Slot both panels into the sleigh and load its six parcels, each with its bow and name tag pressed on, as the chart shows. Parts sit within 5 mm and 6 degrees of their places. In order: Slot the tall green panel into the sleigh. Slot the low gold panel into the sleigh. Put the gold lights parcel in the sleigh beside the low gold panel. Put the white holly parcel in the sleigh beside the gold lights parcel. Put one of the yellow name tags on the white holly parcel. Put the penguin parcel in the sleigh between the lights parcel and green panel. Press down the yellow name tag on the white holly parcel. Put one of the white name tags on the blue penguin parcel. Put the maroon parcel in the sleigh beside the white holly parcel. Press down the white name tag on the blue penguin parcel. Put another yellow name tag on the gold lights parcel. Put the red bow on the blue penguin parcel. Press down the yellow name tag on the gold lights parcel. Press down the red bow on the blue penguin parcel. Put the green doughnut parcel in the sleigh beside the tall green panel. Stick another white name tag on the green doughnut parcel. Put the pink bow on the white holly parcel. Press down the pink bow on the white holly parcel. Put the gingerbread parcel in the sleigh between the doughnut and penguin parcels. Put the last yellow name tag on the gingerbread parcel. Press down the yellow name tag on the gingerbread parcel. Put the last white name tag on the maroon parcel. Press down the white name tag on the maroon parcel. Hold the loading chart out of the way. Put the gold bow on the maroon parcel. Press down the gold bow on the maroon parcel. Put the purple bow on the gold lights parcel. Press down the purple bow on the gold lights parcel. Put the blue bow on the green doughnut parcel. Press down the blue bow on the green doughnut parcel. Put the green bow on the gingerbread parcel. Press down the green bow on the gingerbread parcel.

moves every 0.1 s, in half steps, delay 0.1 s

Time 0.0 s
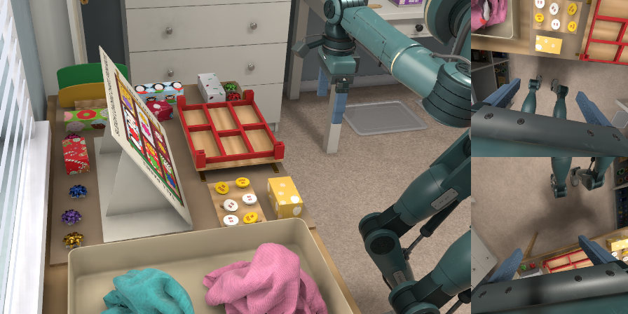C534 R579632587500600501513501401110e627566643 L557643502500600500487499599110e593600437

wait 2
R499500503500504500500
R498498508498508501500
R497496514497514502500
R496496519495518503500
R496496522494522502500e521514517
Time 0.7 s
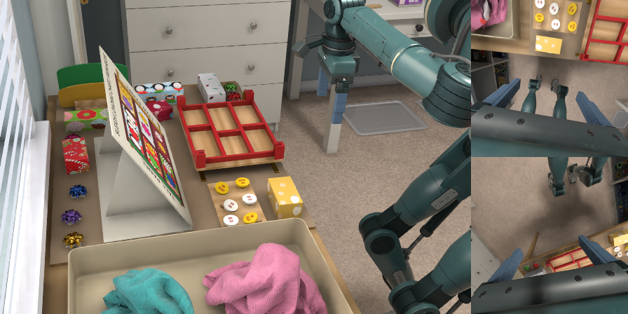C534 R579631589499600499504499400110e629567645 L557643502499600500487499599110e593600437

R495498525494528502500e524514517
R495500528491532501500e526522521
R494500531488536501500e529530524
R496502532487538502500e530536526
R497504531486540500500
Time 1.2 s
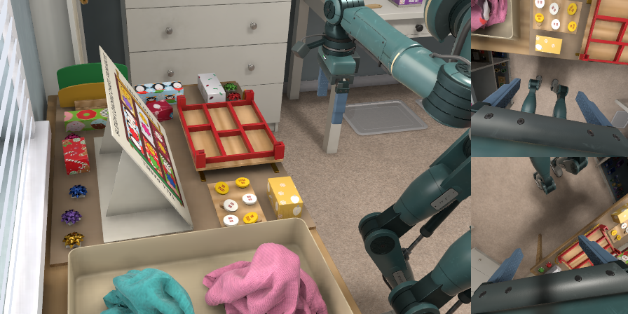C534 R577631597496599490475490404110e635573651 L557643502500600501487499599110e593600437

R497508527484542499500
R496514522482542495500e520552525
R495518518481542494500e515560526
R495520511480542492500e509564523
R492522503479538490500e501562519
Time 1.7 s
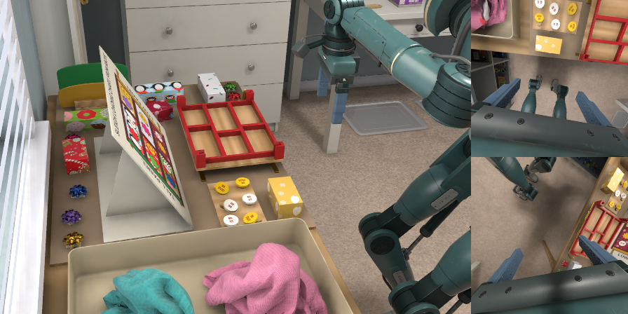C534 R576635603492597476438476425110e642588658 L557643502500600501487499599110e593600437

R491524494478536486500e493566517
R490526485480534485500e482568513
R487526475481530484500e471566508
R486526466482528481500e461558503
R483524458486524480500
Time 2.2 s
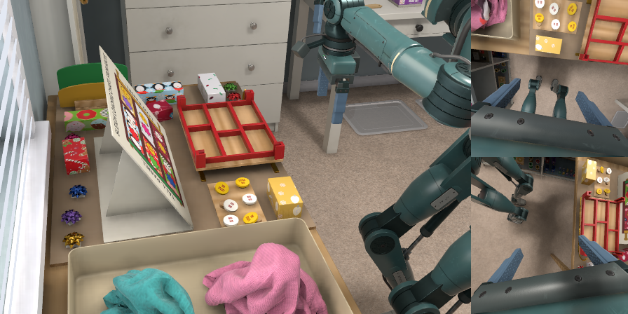C534 R573642599495591459414475455110e638606662 L557643502499600501487499599110e593600437

R484520453491522480500e447546493 Le501500502
R485518447494520480500e442538489
R486512444497516482500e438524484
R487512446502514482500e439514482
R488508448507514483500e436500478
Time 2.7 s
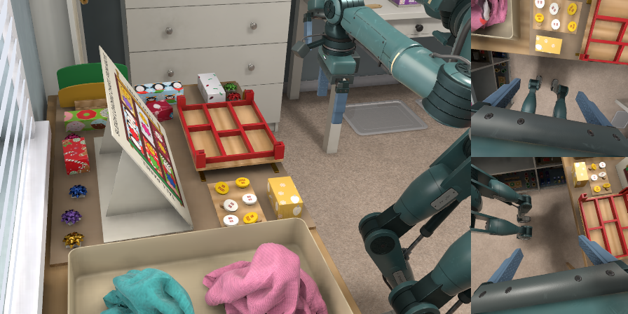C534 R569647585504589454404490473110e623618659 L557643502500600500487500599110e593600437

R489508449511512485500e436496474
R491504452514512488500e439486472
R492504460518514490500e443478471
R492502467520514494500e450470469 Le500500500
R492500471521512495500e454466469
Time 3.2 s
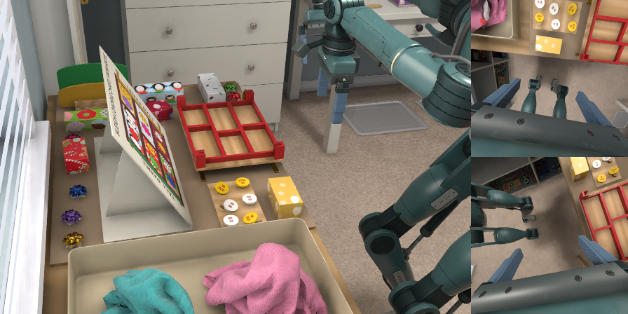C534 R566648572510593466401505486110e606615651 L557643502500600500487500599110e593600437

R491498477520514498500e461460469
R491500484522514500500e468458471
R490498490521514502500e472464473
R490496492519514504500e477460474
R491498497518512505500e484462477
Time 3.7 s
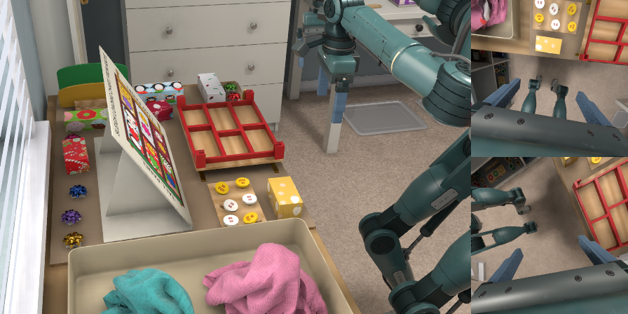C534 R564648567506599484400507501110e595604642 L557643502499600500487499599110e593599437

R490494500518512505500e486468480
R492494503515510504500e490470482
R494496502511508505500e495474486
R494496502508508504500
R497498502507506503500
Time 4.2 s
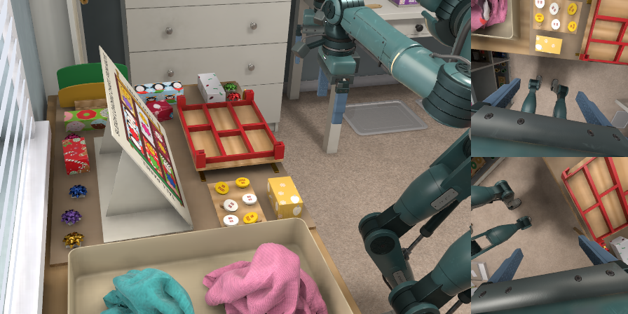C534 R561647567501600498401501512110e592596637 L557643502500600500487500599110e593600437

hold
hold
hold
B501498501
B503494503
R498500501 B506490505
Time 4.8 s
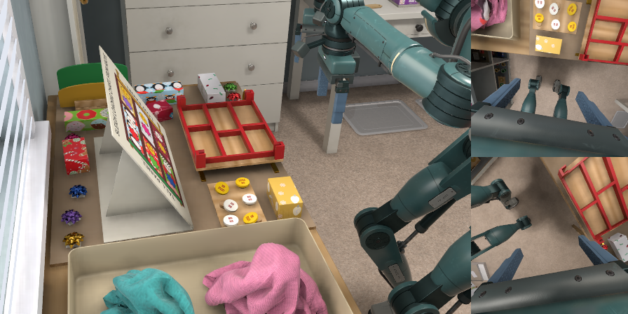C534 R561646567500600500401500514110e591595636 L557643503499600501487499599110e593600437

B508486506
B510483508
B512480510
B513477511
B515474512
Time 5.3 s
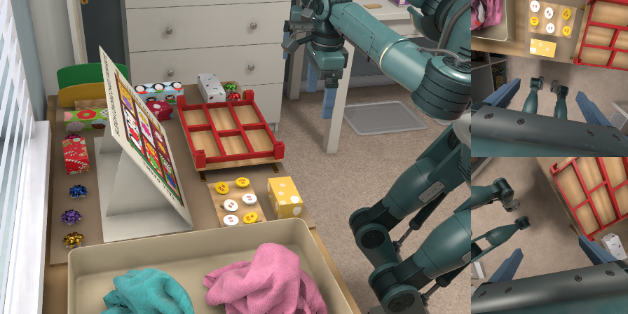C534 R553646573500600500401500511110e583595642 L551643508499600501484499599110e590600443

B517471514
B518469515
B519467516
B520465517
B521464517
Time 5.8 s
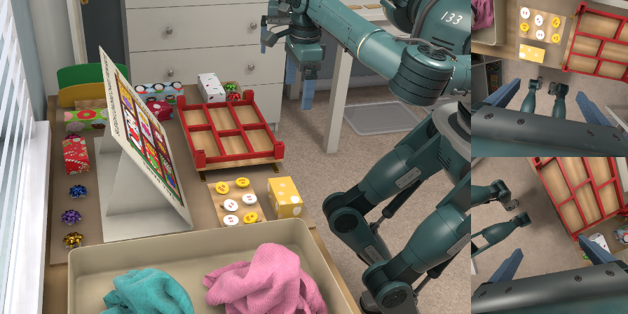C534 R539646582500600500400500505110e565595652 L541643517499600500478499598110e583600454

B521464517
B521464518
B522463518
B522463518
B521463517
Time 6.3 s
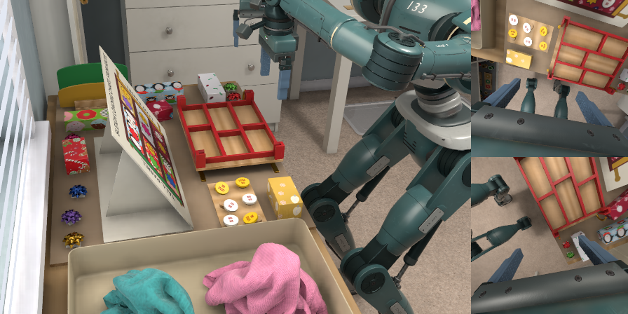C534 R521646591500600500400500498110e542595663 L527643527499600500472499596110e574600467

B520465517
B519467516
B519469515
B517471514
B515473513
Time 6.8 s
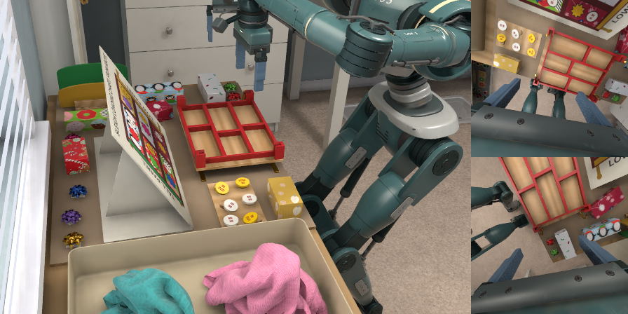C534 R503646599500600500400500492110e520595672 L514643535499600500466499594110e564600478

B514476512
B512479510
B510482508
B508486507
B506490505
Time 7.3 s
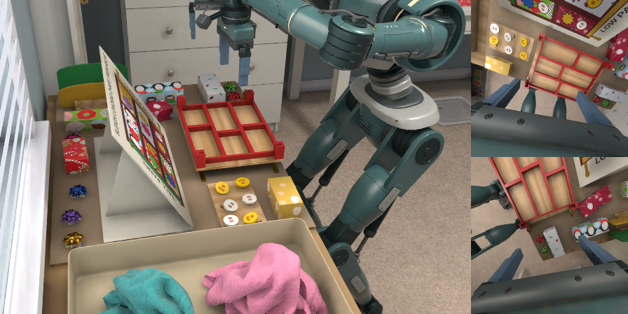C534 R492646604500600500401500488110e505595678 L505643540499600500462500593110e557600486

B504493503
hold
hold
hold
hold
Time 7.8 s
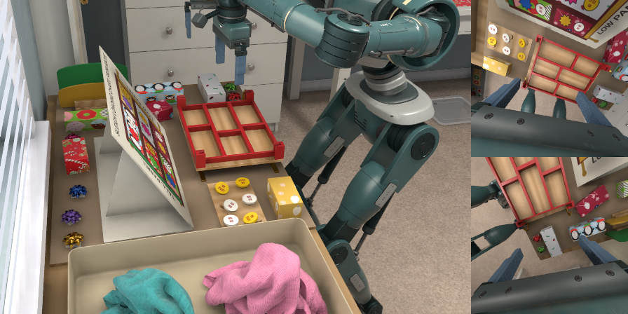C534 R490646605500600500401500487110e501595679 L504643541499600500461499592110e556600488

hold
R471504503496514501460 L516502474500482500462
R437510507490532500460 L535502442500462500500
R409514512487546499460 L548504415500448500500
R387516515485556503460 L560506400500436500500
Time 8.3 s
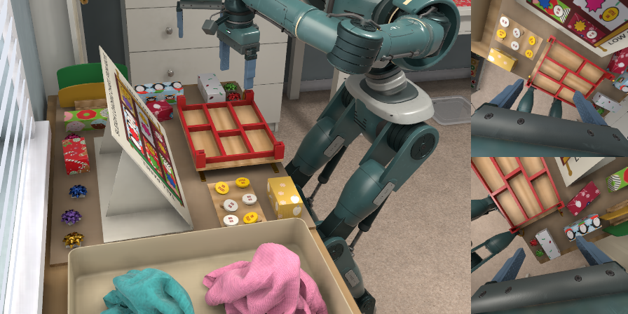C534 R481648605500600495400500504096e501596680 L509643532499600500444499583093e561600482

R378518517485560506460 L564506392499430498500
R373518517483562507460e494512495 L565504390499428498500
R372518518484562509464e490510485 L566506388499428498500
R373516520486562512500e487508477 L567506390501430497500
R370516520486562515500 L566506391501430497500
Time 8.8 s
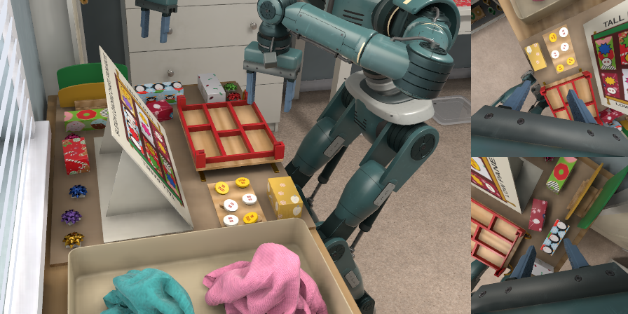C534 R446653610489598482419501558051e500601679 L528645502499600500404500529072e588603466

R370516520487562516500 L560504397500434500500
R371518521490562517500 L551504416499446498500
R378514521493558517500 L537504441499460498500
R400512518496548515500 L517502469499478498500
R430508512498534511500
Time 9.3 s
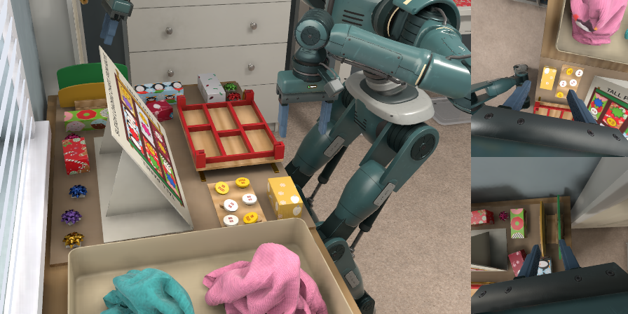C534 R412657615466593486463500593037e494605666 L542646480500600501402500478072e612607462

R463504506498518508500
R487500502 L500500500498502501500
hold
R501500497500500500500
hold
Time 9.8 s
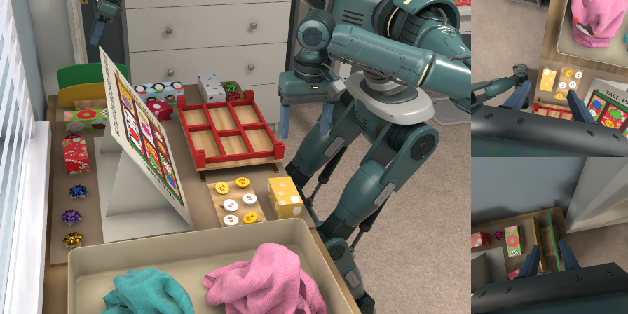C534 R405658616460591489474500596037e492606660 L542646480500600500402500478072e613608462

R500506500500500500488
R500534507500502500500
R502566513500504500500
R502574510500504500500
R501564504
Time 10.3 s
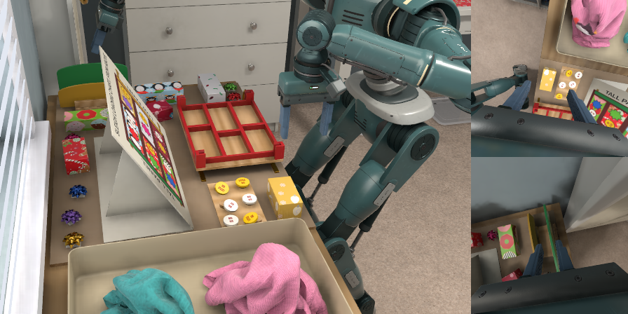C534 R406668618461591490476500597025e492609660 L542646480500600500402500478072e613608462

R500552500
R500544500
R500534500
R500526500
R500514500
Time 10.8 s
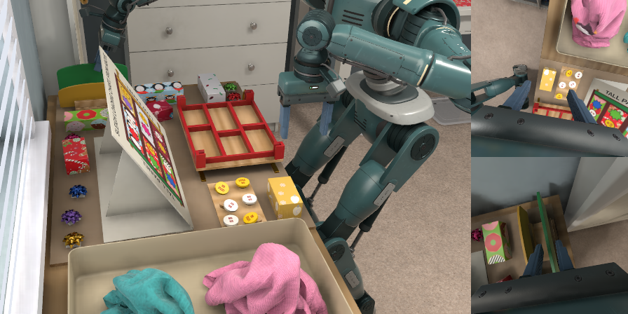C534 R406681618460591490476500597025e492616659 L542646480500600500402500478072e613608462

R500508500500500500475
hold
hold
hold
hold
